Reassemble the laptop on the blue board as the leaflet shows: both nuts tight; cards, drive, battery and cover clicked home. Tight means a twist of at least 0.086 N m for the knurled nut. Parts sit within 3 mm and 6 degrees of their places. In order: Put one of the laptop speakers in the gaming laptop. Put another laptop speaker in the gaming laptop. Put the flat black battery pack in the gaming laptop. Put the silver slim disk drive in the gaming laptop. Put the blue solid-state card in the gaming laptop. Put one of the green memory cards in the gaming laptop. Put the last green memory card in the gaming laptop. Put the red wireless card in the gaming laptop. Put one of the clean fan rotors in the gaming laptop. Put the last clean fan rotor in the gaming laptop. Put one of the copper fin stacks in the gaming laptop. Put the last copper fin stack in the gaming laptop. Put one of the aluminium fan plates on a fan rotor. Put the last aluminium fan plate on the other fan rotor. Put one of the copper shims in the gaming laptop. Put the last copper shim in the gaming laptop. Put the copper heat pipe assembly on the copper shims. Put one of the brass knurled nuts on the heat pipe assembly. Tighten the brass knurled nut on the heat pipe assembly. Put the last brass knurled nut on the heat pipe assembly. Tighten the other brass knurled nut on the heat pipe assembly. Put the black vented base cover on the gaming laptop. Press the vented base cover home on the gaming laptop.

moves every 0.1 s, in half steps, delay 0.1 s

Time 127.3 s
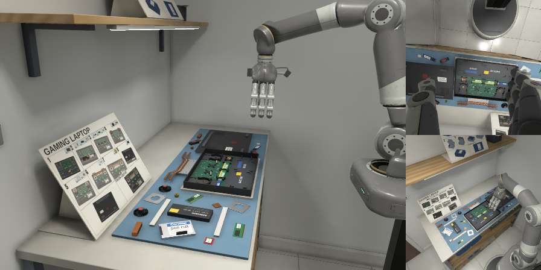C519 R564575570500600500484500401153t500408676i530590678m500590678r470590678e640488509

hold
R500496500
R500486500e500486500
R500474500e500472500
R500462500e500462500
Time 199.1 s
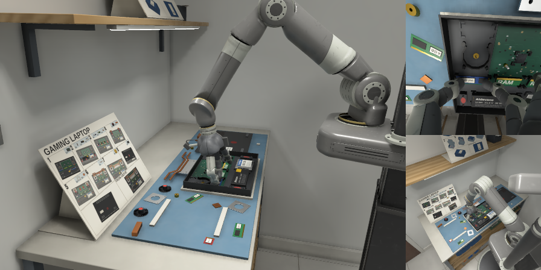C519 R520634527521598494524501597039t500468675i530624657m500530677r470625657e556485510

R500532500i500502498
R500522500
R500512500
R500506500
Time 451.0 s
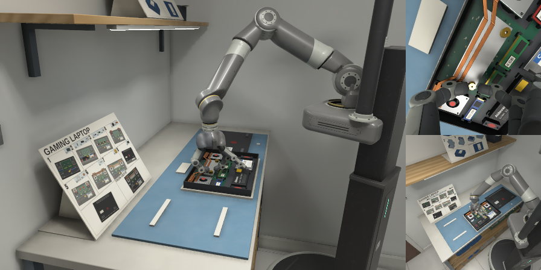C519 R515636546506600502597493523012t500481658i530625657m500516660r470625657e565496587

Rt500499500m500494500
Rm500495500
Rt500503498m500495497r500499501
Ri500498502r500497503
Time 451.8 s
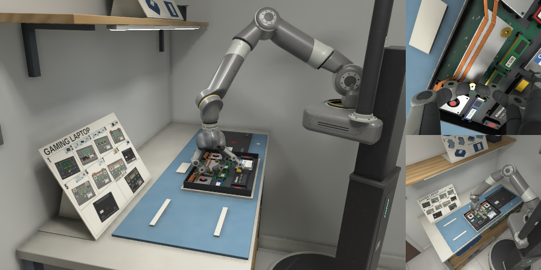C519 R515636546506600501597494523008t500482658i530621660m500513660r470621660e565496587

Rt500505497i500497502m500493496r500497503
Ri500505495r500506495
hold
hold
hold
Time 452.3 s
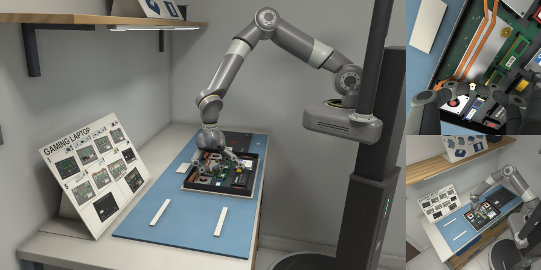C519 R515636546506600501597494523008t500482658i530624657m500513660r470625657e565496587

hold
hold
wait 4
R502500499500532500500
R502500499500564500500
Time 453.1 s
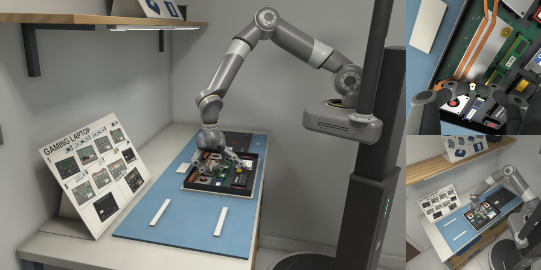C519 R515636546506600501599494513008t500482658i530626655m500513660r470626655e565495587

R502500499500588500500
R501500498500602500500
R501500498500608500500
R501500498500610500500
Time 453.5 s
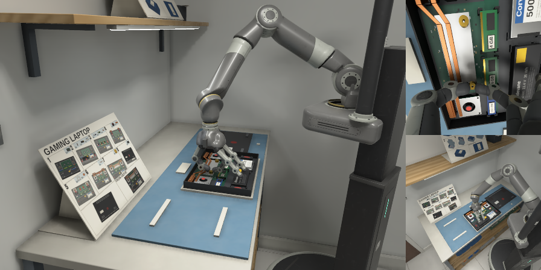C519 R515636545505600496575494434008t500482658i530626655m500513660r470626655e566492584

R501500498500610500500
R501500498500610500500
R499500498500608500500
R499500498500608500500
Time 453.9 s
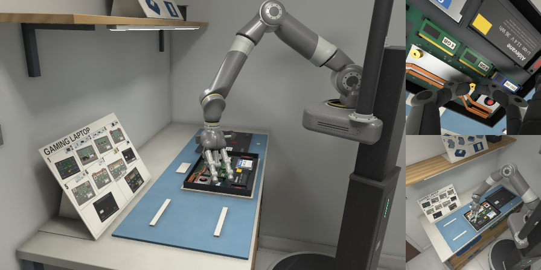C519 R515636545500600494500494400008t500482658i530626655m500513660r470626655e567488576

R499500498501610502500e511480443
R500500500501610502500
R500500500500608500500
R500500500500608500500
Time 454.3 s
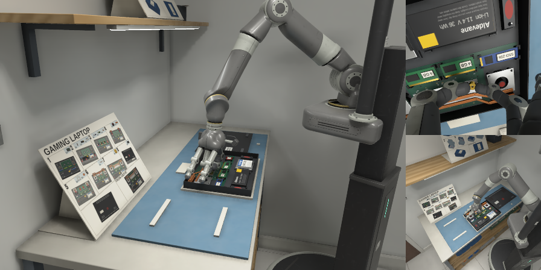C519 R514636545495600496425494434008t500482658i530626655m500513660r470626655e570484564

R500500500500608500500
R500500500501608502500e512498428
R500500500501610502500
R501500502500610500500
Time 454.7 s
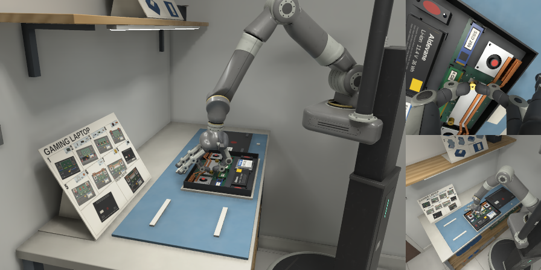C519 R514636545493600501400493502008t500482658i530626655m500513660r470626655e572484549

R501500502500608500500
R501502502500608500500
R501502502500608500500
R503502503502608499500
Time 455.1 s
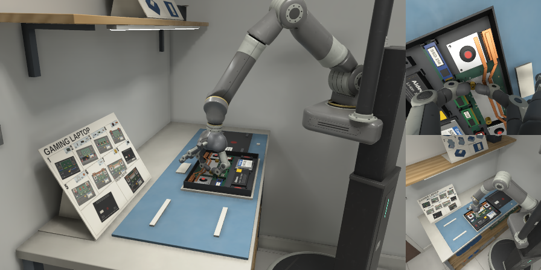C519 R514636546496600505435494576008t500482658i530626655m500513660r470626655e574487536

R503502503502608499500
R502502501500608500500
R504502501501608502500
R504502501502608499500e511534443
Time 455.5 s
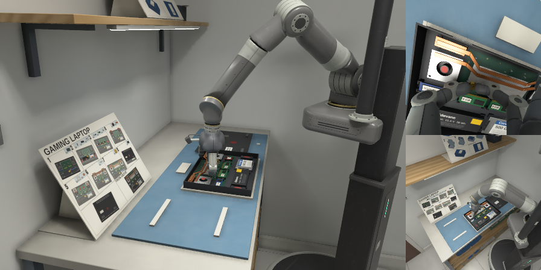C519 R514636546501600506514494599008t500482658i530626655m500513660r470626655e576492523

R504502501500610500500
R504502501500610500500
R504502499500608500500
R504502499500608500500
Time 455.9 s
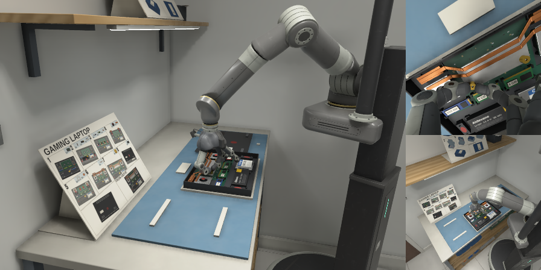C519 R515636546505600503583494555008t500482658i530626655m500513660r470626655e577500514

R504502499500608500500
R503502497500608500500
R503502497500608500500
R503502497500604500500
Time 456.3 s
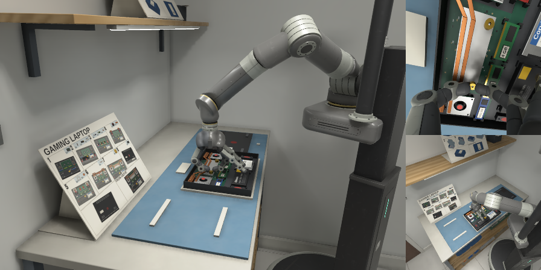C519 R515636546506600498596494474008t500482658i530626655m500513660r470626655e578507507

R501502498500590500500e509532473
R501502498500568500500
R501502498500536500500
hold
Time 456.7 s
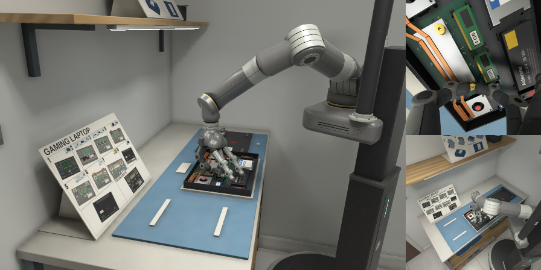C519 R515636546504600496570494429008t500482658i530626655m500513660r470626655e580512502

R499500498499500498500
hold
hold
R501502498500496500500t500503498m500495497
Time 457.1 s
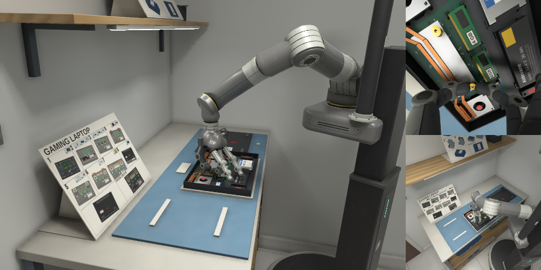C519 R515636546505600495570494429008t500482658i530626655m500513660r470626655e580512503

R501502498500494500500t500501499m500498499
R499500498500494500500t500499500m500501500
R500500500500488500500t500498500m500503500
R500502500500464500500t500496500m500504500
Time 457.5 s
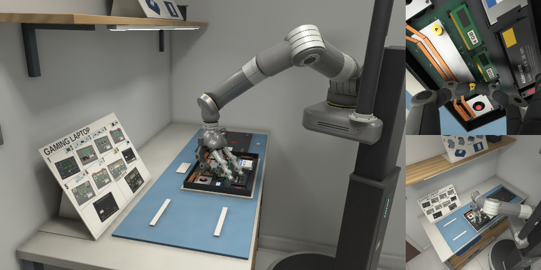C519 R515636545505600496573494432009t500481658i530626655m500513660r470626655e580511503

R501500502500438500500t500496500m500504500
R501500502500414500500m500503500
R501500502500396500500t500499500m500503500
R499498502500390500500t500501500i500499501r500499501
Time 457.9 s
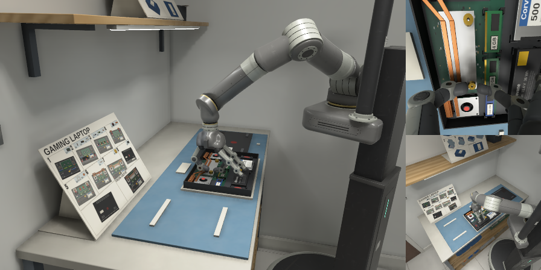C519 R515636545506600499599494488016t500478657i530626655m500517660r470626655e578506508

R499498502500392500500
R500500500500392500500e498474523
R500500500502392499500r500499501
R500498500502392499500
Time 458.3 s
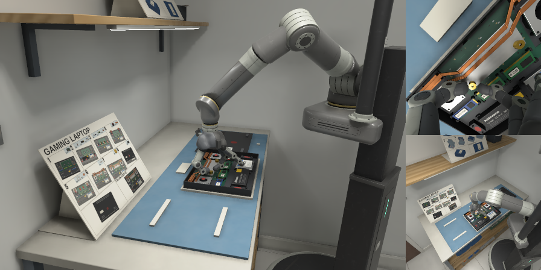C519 R515636546505600504575493566017t500479658i530625656m500519660r470625656e577499514

R498498501500392500500
R499500502500392500500
R500500500500392500500
R499500498500392500500
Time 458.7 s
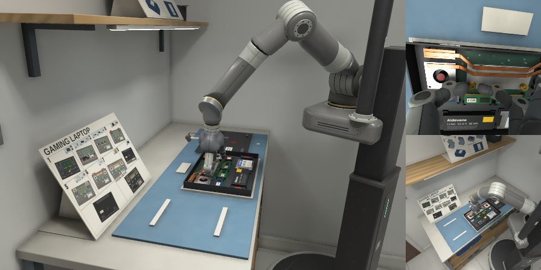C519 R514636546500600507500493600017t500479658i530625656m500519660r470625657e576492524

R500498500500392500500
R500498500500394500500
R500500500500394500500
R500500500500392500500
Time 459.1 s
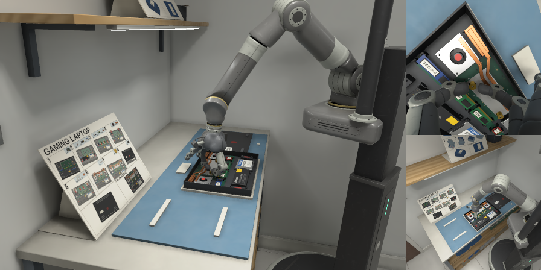C519 R514636546495600505426493567017t500479658i530625656m500519660r470625657e574486536

R500500500500392500500
R499498498500392500500
R502500499500392500500
R502500499499392498500
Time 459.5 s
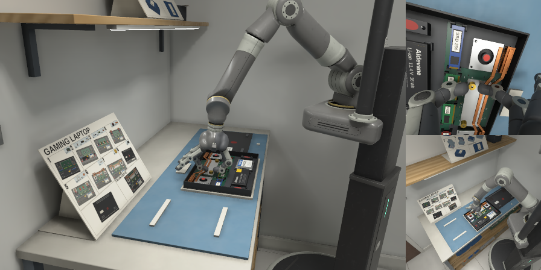C519 R514636545493600499403493478017t500479658i530625656m500519660r470625657e572484551

R500500500499394498500
R500500500500394500500
R502500499500392500500
R502500501499392498500
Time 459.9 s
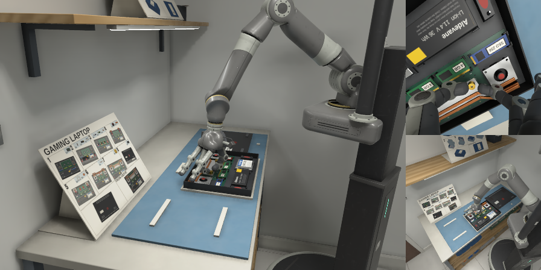C519 R514636545495600495443493418017t500479658i530625656m500519660r470625657e569485566

R502500501499392498500
R502500501500392500500e489516549
R502500501500392500500
R500500500500392500500
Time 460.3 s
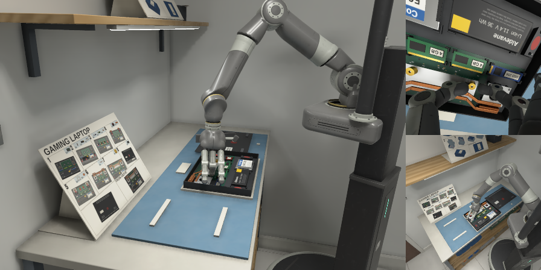C519 R515636545501600494533494406017t500479658i530625656m500519660r470625657e567488577

R501502502499392498500
R501500502500392500500
R501500502500392500500
R502500501500392500500e493516512
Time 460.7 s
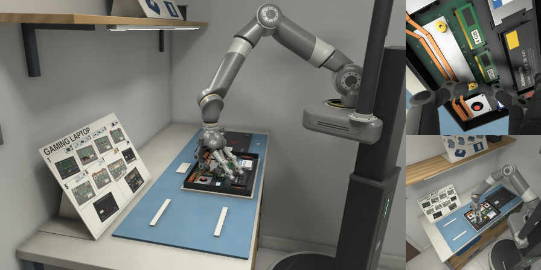C519 R515636545506600497588494452017t500479658i530625656m500519660r470625657e565493585

R500502500500396500500
R500500500500412500500
R501498502500432500500
R500500500500462500500
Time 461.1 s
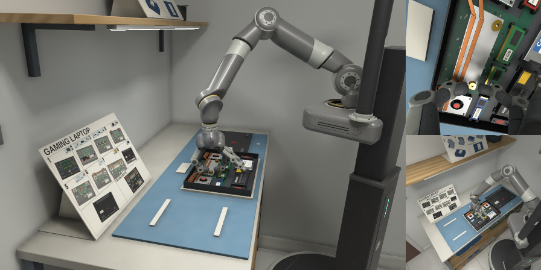C519 R515636546506600501598494518017t500479658i530625656m500519660r470625657e565496587

hold
hold
hold
R501498502t500504500m500496500
R501496502502500501500t500505500m500495500
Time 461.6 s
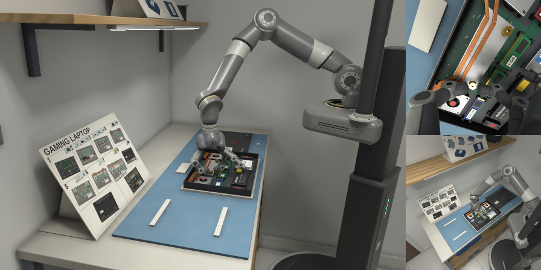C519 R515636546507600501597493523017t500479658i530625656m500519660r470625657e564496587

hold
Rt500504500m500495500
Rt500499500m500495500
Rt500500499m500499500
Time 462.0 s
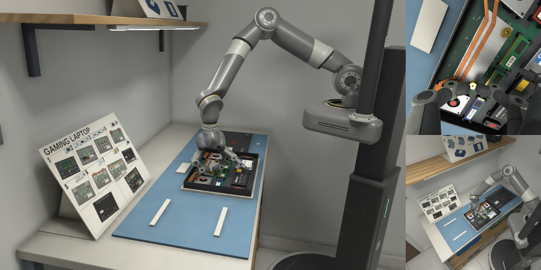C519 R515636546506600502597494523009t500482658i530625656m500514660r470625657e565495587

R502502501t500509494i500496504m500485490r500496503
Rt500520487i500494505m500472478r500493506
Rt500527481i500493506m500463467r500493506
Ri500492506r500492506
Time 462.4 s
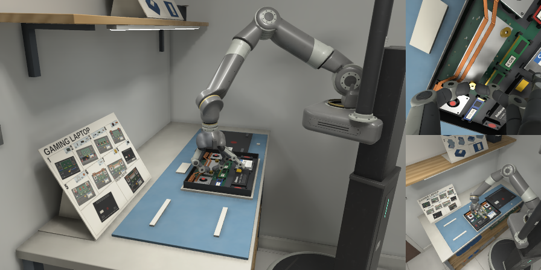C519 R515636546506600502597494523008t500482658i530620661m500513660r470620661e565495587

Rt500528480i500492506m500461466r500492506
Ri500492506r500492506
Rt500527480i500492505r500492505
Ri500492505m500460465r500492505
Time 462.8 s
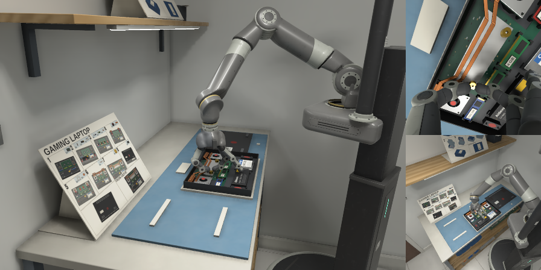C519 R515636546506600502597494523008t500483658i530611667m500514661r470611668e565495587

Ri500492505r500492505
Ri500492505r500492505
Ri500492505r500492505
Ri500492504r500494503
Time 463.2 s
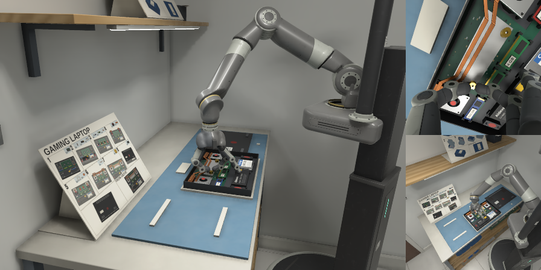C519 R515636546506600502597494523008t500483659i530602673m500513661r470603673e565495587

hold
hold
Ri500517490m500461464r500515491
Ri500525484r500524483
Ri500524484r500524483
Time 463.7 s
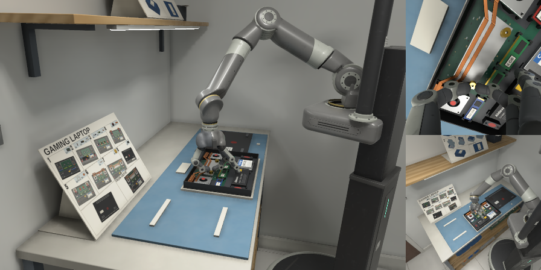C519 R515636546506600502597494523008t500483659i530604672m500513661r470608670e565495587

Ri500517487r500518484
Rr500506494
Rr500500499
Rr500499501
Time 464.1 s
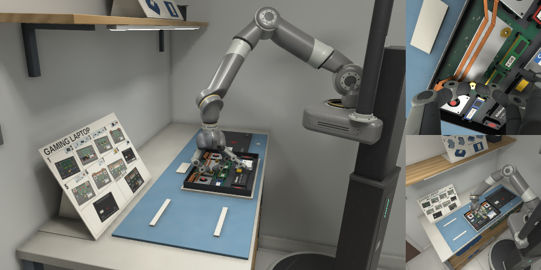C519 R515636546506600502597494523008t500483659i530626656m500513661r470626656e565495587

hold
hold
R502502501499532498500
R502502501499568498500
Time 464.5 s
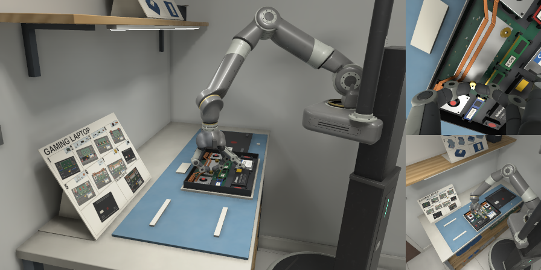C519 R515636546506600502598494520008t500483659i530626655m500513661r470624658e565495587

R502502499500590500500
R502502499500602500500
R502502499499608498500
R502502499501608498500
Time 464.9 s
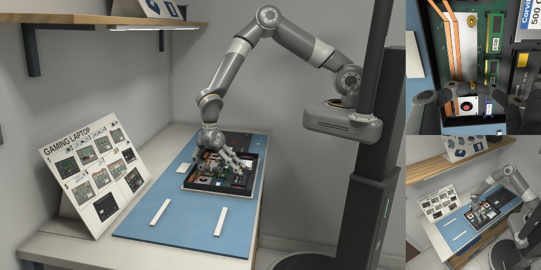C519 R515636546506600497587494451008t500483659i530626655m500513661r470624657e566492584

R502502499502608499500
R502502499500608500500
R502502499500610500500
R500502500499612498500
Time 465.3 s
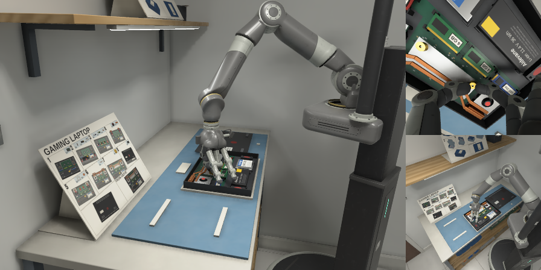C519 R515636545502600494523494403008t500483659i530626655m500513661r470624657e567488577

R500502500499614498500
R500502500500614500500
R500502500500614500500e511484437
R500502500500612500500
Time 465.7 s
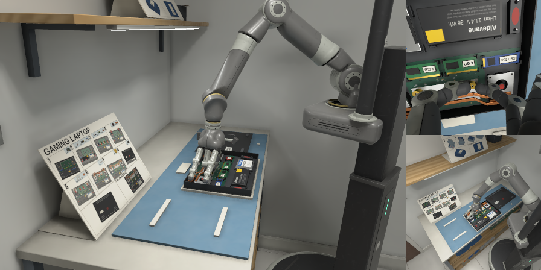C519 R514636545497600494441494420008t500483659i530626655m500513661r470624657e569485565

R501502502500612500500
R501502502500614500500
R501502502502614499500
R501502502502612499500
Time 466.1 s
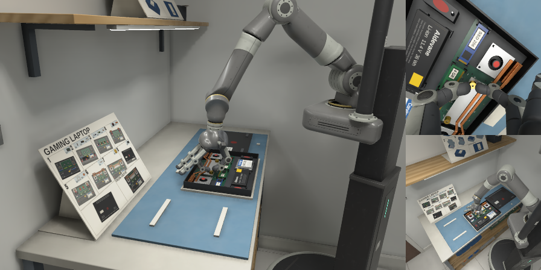C519 R514636545494600498400494494008t500483659i530626655m500513661r470624657e572484551

R501502502500614500500
R501502502501614502500
R500502500502614501500
R500502500502614499500
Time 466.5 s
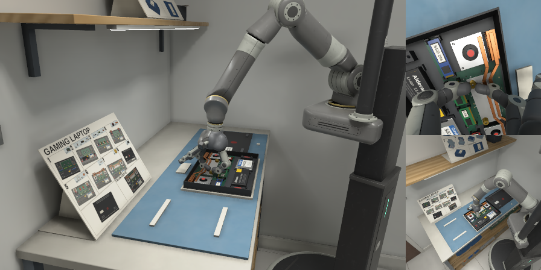C519 R514636546495600503430494571007t500483659i530626655m500513661r470624657e574486536

R501502502500614500500
R501502502502614499500
R501502502502614499500
R501502502502614501500
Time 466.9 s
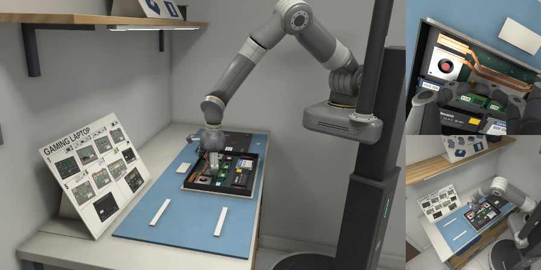C519 R515636546501600506509494599007t500483659i530626655m500513661r470624657e576492524

R501502502502614501500
R501502502502616499500
R501502502502616499500
R501502502500616500500e508542456
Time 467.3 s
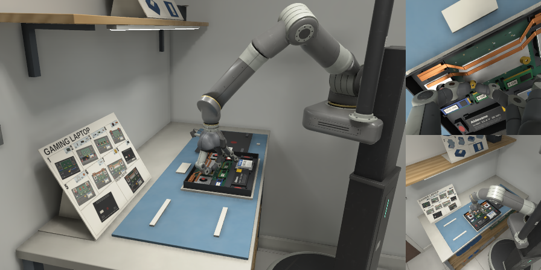C519 R515636546505600504582494557008t500483659i530626655m500514661r470624657e577499514

R502502501500616500500
R502502501502614499500
R502502501501600498500
R502502501499582498500
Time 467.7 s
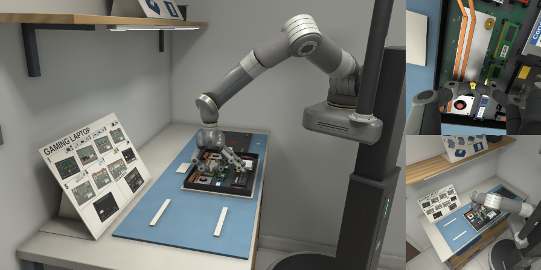C519 R515636546506600499597494476007t500483659i530626655m500513661r470624657e579507506

R502502501500552500500
R502502499500520500500
hold
hold
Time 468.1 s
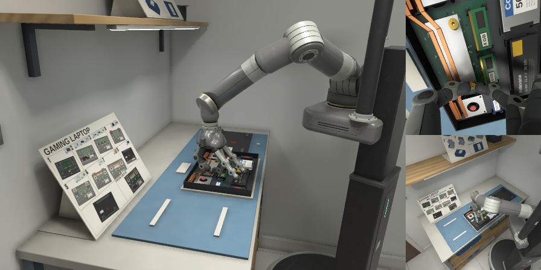C519 R515636546506600497585494447007t500483659i530626655m500513661r470624657e579509505

R502502499500516500500
R502502499500528500500
R502502499499530498500
R502502499499528498500
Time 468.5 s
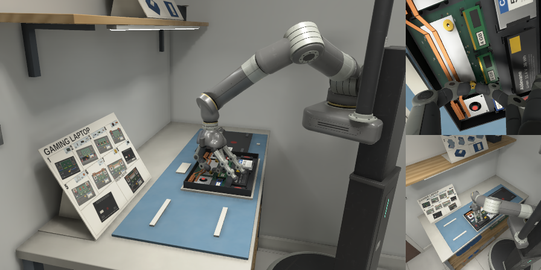C519 R515636546505600496578494438007t500483659i530626655m500513661r470624657e579510504

R502502499500520500500
hold
R502502501
hold
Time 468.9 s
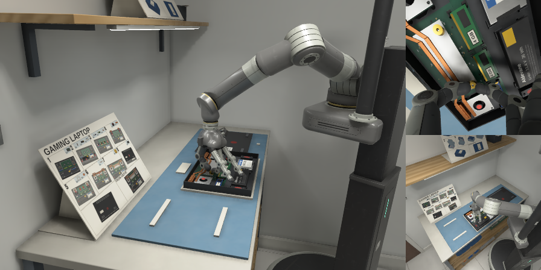C519 R515636545504600496571494430008t500483659i530626655m500514661r470624657e580511503

hold
Rt500515490m500476484r500501500
Rt500501500m500499500
Rt500498500m500501500
Rt500497500m500503500r500501499
Rt500496500m500505500
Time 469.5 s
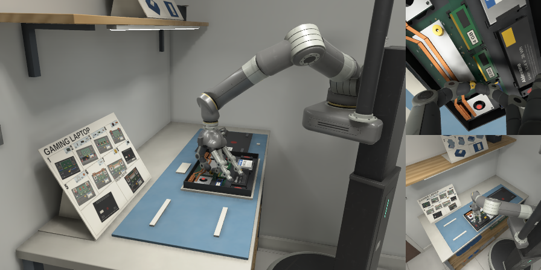C519 R515636545505600496570494429009t500482659i530626655m500514661r470623659e580511503

Rt500492499m500508499
Rt500494499i500499501m500507499
Rt500497499
hold
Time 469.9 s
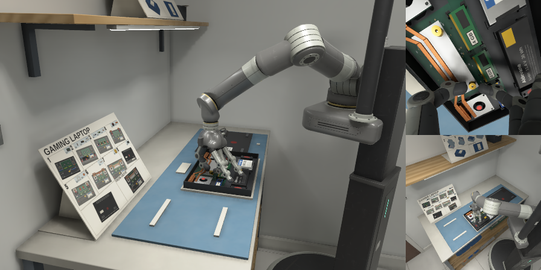C519 R515636546505600496570494429023t500475658i530626656m500522661r470623659e580511503

Ri500499501
R500492500m500500499r500503497
R500478500
R500472500
R501476502
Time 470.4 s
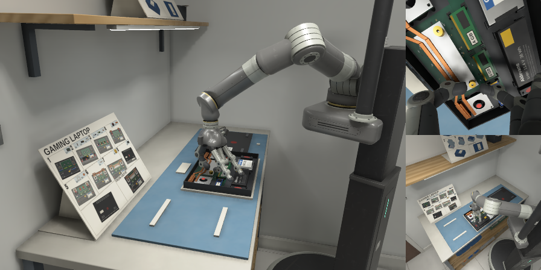C519 R515633545505600496570494429023t500476658i530625657m500522660r470622659e581509503

R500486500
R500490500
hold
hold
